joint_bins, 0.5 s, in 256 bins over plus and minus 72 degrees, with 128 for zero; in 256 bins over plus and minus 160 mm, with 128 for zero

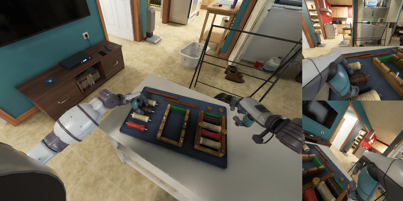R joints 63 69 -64 126 23 -36 53, 640 -208 961, 34 17 -92, 83 41 38, 11, tips 24 36 134, 26 81 135, 8 54 93. L joints 18 40 -10 110 52 -49 27, 625 251 810, 6 -53 -85, -100 -1 -6, 27, tips 21 -25 153, 22 -90 154, 8 -54 93. Torso joints 505. Camera 171 28 1471, 61 23 -76, 36 -93 0

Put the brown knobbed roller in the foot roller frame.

128 128 128 128 128 128 128 24 128 128 128 128 128 128 128 128 128 128 128 128 128 128 128 128 33 128 123 128 129 135 129 128 128 128 128
